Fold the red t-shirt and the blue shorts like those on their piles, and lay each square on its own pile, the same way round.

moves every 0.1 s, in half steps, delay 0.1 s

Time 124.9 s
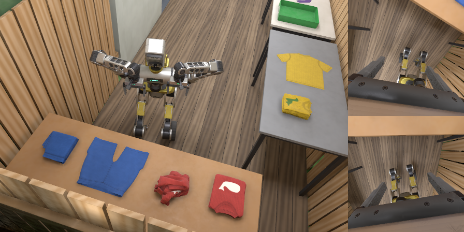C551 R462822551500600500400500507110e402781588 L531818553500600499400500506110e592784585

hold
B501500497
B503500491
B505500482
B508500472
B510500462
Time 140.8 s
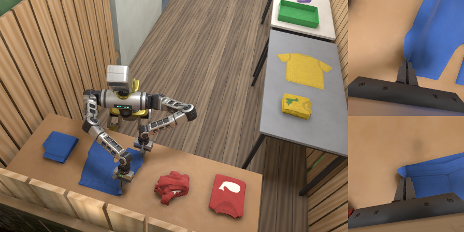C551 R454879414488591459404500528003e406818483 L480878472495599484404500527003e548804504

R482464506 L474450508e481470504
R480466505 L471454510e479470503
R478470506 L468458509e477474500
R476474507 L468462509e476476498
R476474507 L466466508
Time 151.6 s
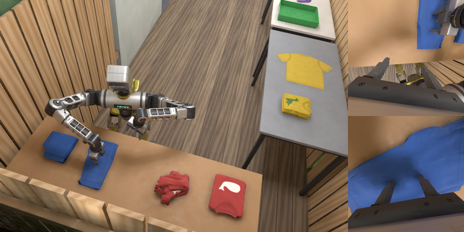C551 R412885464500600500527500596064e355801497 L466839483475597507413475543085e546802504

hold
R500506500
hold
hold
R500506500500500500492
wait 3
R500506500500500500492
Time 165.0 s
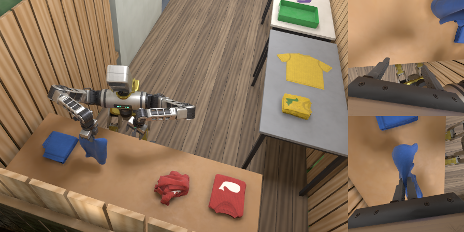C551 R411825461500600501528500596007e360784509 L466839483475597507413475543085e546802504

hold
hold
hold
hold
hold
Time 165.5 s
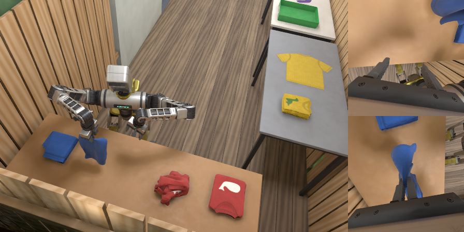C551 R411825461500600501528500596007e360784509 L466839483475597507413475543085e546802504

hold
hold
hold
hold
hold
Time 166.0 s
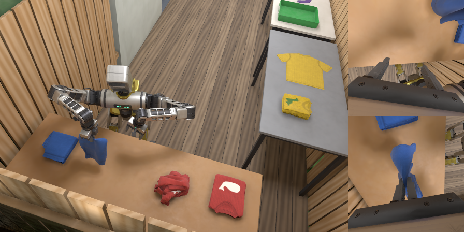C551 R411825461500600501528500596007e360784509 L466839483475597507413475543085e546802504

hold
hold
hold
hold
hold
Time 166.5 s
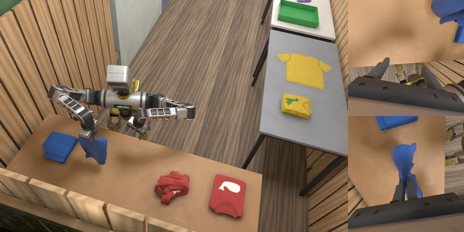C551 R411825461500600501528500596007e360784509 L466839483475597507413475543085e546802504

hold
hold
hold
hold
hold
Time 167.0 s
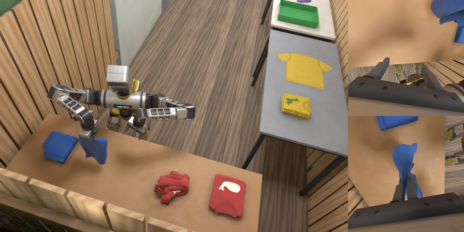C551 R411825461500600501528500596007e360784509 L466839483475597507413475543085e546802504

hold
hold
hold
hold
hold
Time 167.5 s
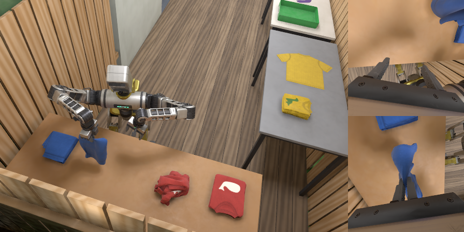C551 R411825461500600501528500596007e360784509 L466839483475597507413475543085e546802504

hold
hold
hold
hold
hold
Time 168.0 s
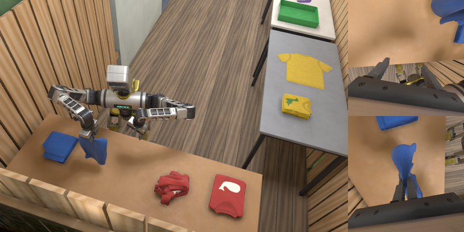C551 R411825461500600501528500596007e360784509 L466839483475597507413475543085e546802504

hold
hold
hold
hold
hold
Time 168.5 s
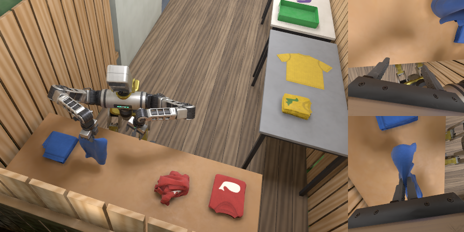C551 R411825461500600501528500596007e360784509 L466839483475597507413475543085e546802504

hold
B499500498
B492500489
B481500473
B468501455
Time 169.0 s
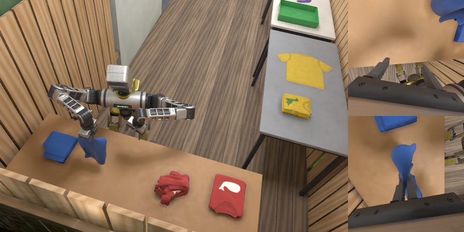C551 R408825465500600501531499595007e358784516 L464839486475597508415474546085e544802504

R498498504 L498498504500502500500 B459502442
L498500501 B454503436
B455503437
R500498500 B460502443
B468501454
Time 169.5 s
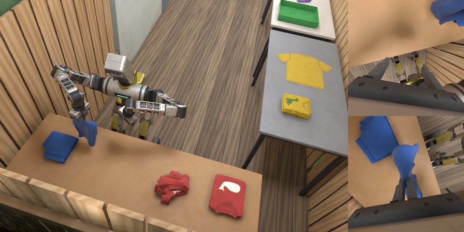C551 R389825499500600500551500586007e352784559 L448839507478597513428475564085e530802506

B480501471
L502500499 B492501489
R504502495
R502502496
L500500500500498500500
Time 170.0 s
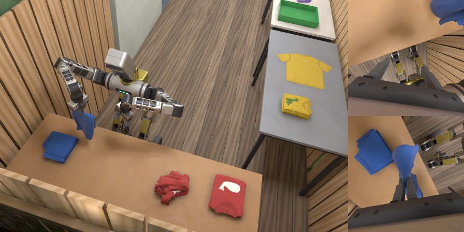C551 R387825507500600501556500583007e352784569 L446839512478597514431475568085e528802506

hold
L500500500500500500500
hold
hold
hold
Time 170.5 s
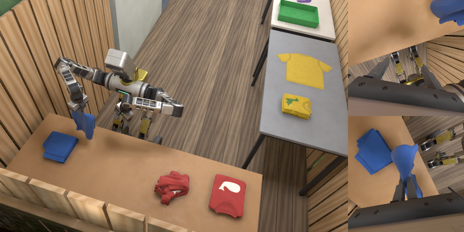C551 R387825507500600501556500583007e352784568 L446839512478597514431475567085e528802506

hold
hold
hold
hold
hold
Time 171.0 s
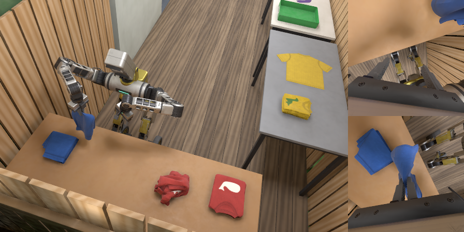C551 R387825507500600501556500583007e352784569 L446839512478597514431474567085e528802507

hold
hold
hold
hold
hold
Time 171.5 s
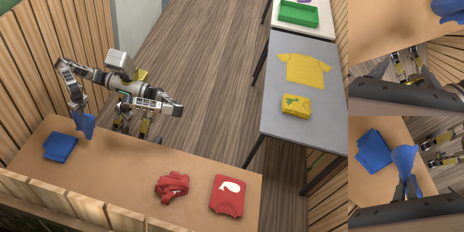C551 R387825507500600501556500583007e352784569 L446839512478597514431475567085e528802506

hold
hold
hold
hold
hold
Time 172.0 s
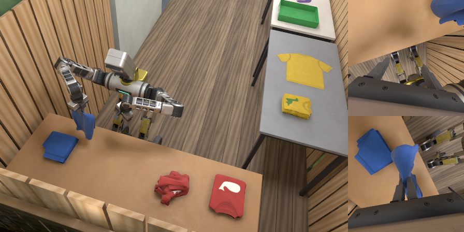C551 R387825507500600501556500583007e352784569 L446839512478597514431475567085e528802506

hold
hold
hold
hold
hold
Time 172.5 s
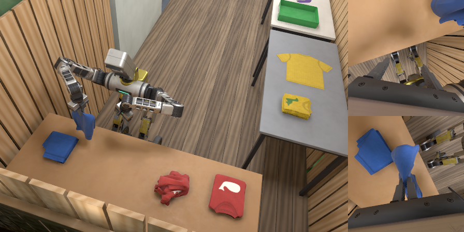C551 R387825507500600501556500583007e352784569 L446839512478597514431475567085e528802507

hold
hold
hold
hold
hold
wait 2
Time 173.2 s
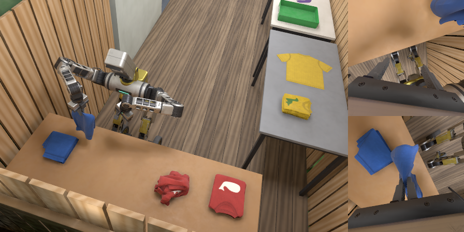C551 R387825507500600501556500583007e352784569 L446839512478597514431475567085e528802507

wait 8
R488496495496498500500
R477494488492496502500
R468494481490494503500
R468496477490494503500
R462498471487492505500
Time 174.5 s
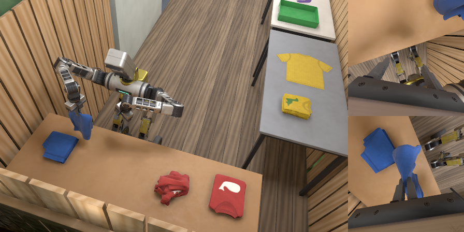C551 R382824504498600495553505585007e351785569 L446839512478597514431474567085e528802507

R457500465485490506500
R451500454484490509500
R445500444484492509500
R441500437483490507500
R438502432483490507500e501512481
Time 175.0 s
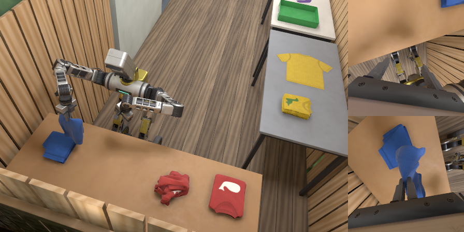C551 R367824490493598480544521587007e348789567 L446839512478597514431475567085e528802506

R437502430484490509500
R439500429484490509500
R439502429483492507500
R443502429482492508500
R449500435482490508500
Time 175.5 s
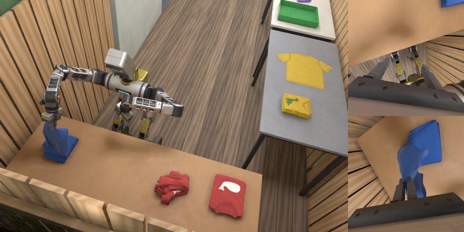C551 R352825473489594467535535587007e349793561 L446839512478597514431475567085e528802506

R455500443483490507500
R463500452484490509500
R470502460484492509500
R478502469487494505500
R483504475492498502500
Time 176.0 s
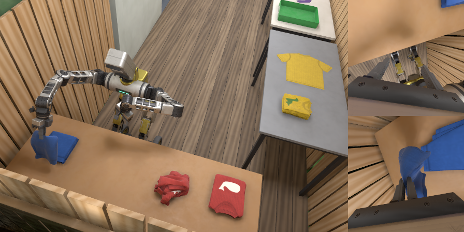C551 R341825460486587453525549583007e350798555 L446839512478597514431475567085e528802506

R487506477494500501500
R491508480495500503500
R492508486495500503500
R494506490496500500500
R495504496497500499500
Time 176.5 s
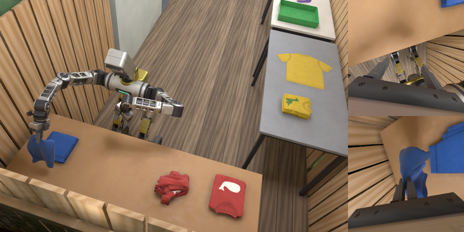C551 R338828454485584448524554581007e351801552 L446839512478597514431475567085e528802506

hold
hold
hold
hold
hold
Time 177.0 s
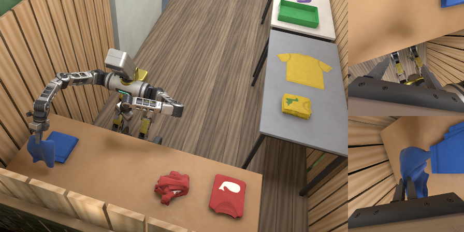C551 R338828454485584448524554581007e350801552 L446839512478597514431475567085e528802506

hold
hold
hold
hold
hold
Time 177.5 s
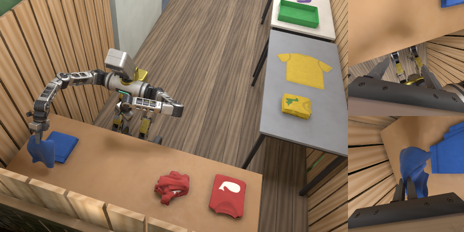C551 R338828454485584448524554581007e350801552 L446839512478597514431475567085e528802506

hold
hold
hold
hold
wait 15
R497516499
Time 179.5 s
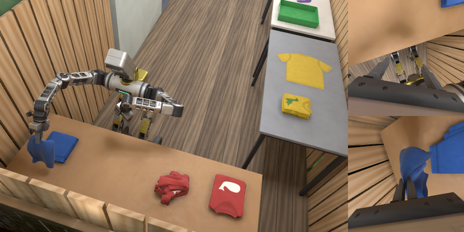C551 R338828454485584448524554581007e350801552 L446839512478597514431475567085e528802506

R493532500
R491538501
R492534502498500501500
R495534503
R497534502e489504509
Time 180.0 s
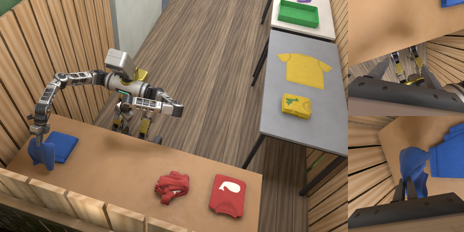C551 R336837454485584447523555580007e346804554 L446839512478597514431474567085e528802506

R497532506498500501500
R500530512497500502500
R500530521496500500500
R503530526496500500500
R507526528496500500500
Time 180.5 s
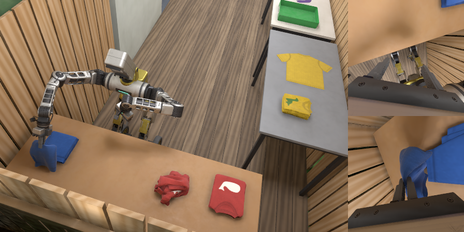C551 R336845458484582445523557579007e342805559 L446839512478597514431474567085e528802506

R509524527497500502500
R506524527497500502500
R506522527496500500500
R508520526494500501500
R508518526
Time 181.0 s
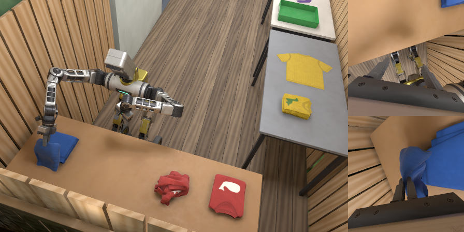C551 R338851465483580442523560576007e335805567 L446839512478597514431474567085e528802506

R508518526497500502500
R508518526496500500500
R509518527496500500500e480516525
R507518528
R506518527497500502500
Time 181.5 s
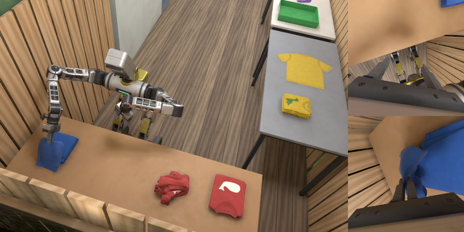C551 R340856472482577439522564574007e331807574 L446839512478597514431474567085e528802506

R508516526
R509516527497500502500
R509516527e483520523
R507516528497500499500e482528524
R508518530497500499500
